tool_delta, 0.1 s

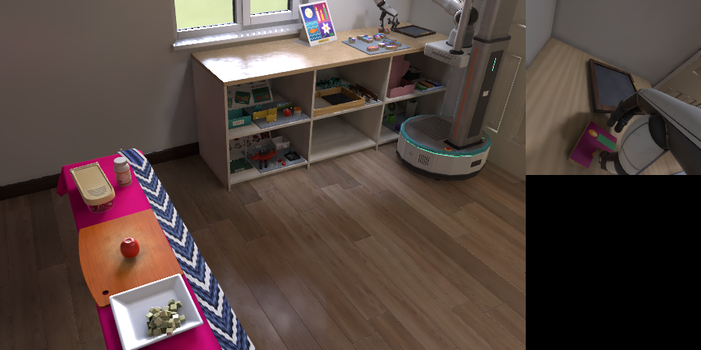R 980 963 3600, 0 100 0, 100 0 -4, 50, tips 21 31 176, 33 102 178, 9 102 178, -14 57 94, -30 56 85. Base. Camera 1005, 0 54 84, 100 -1 0

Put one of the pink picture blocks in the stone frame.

R500500513500500500501t500500500i500500500m500500500r500500499l500500500 B500500500
